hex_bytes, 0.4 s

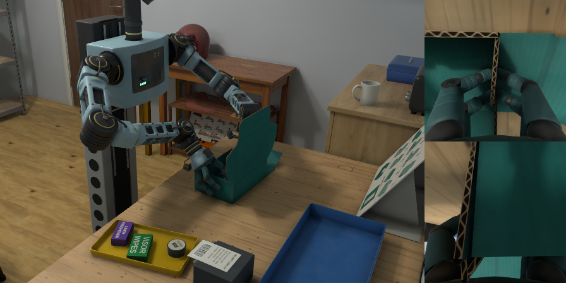R 44 748 1283, 60 69 -40, 57 -1 82, 57, tips 18 -39 132, 19 34 131, -19 17 131, -19 -31 131. L 153 783 1478, 1 100 -1, 56 0 83, 0, tips 19 4 129, 19 -10 125, -19 -6 123, -19 8 123. Base. Camera 798, 1 42 91, 100 -3 0

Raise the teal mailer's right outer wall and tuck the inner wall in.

80A7FF803800800800CDA7FF8DE7D28006A37A98006F17778009427A07FF804801800800800FFF800800800800800800800800800800800800800800800
